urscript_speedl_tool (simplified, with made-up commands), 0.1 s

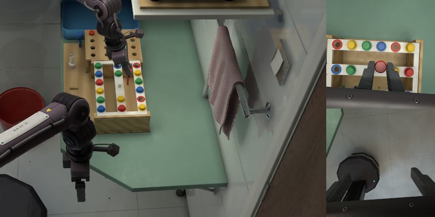R -107 1254 799, 0 100 0, 10 0 -100, 110. L 3 1367 1349, 34 94 3, 9 0 -100, 21. Base. Camera 2317, 7 76 65, 100 -9 0

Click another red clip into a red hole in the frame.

right: speedl(in_tool([0.000, 0.000, 0.000, 0.00, 0.00, 0.00]), a=5)
right: rq_move(0)
left: speedl(in_tool([0.133, 0.124, 0.055, -0.08, 0.03, 0.06]), a=5)
left: rq_move(255)
set_base([0.000, 0.000, 0.00])
